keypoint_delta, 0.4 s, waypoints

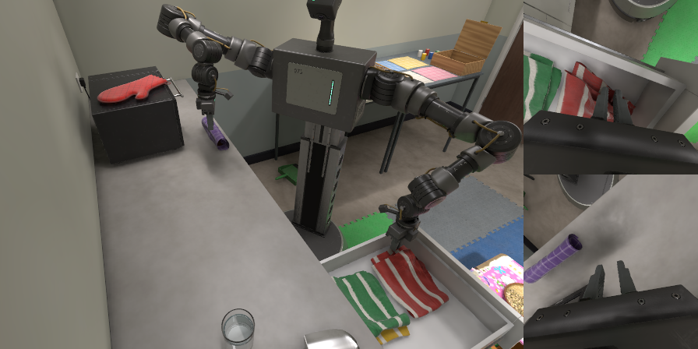R -204 628 1101, 0 100 0, 8 0 -100, 24. L 484 899 708, 0 100 0, 84 0 54, 11. Camera 1739, 0 63 78, 100 0 0

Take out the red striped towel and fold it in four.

L502460500497501499505501503
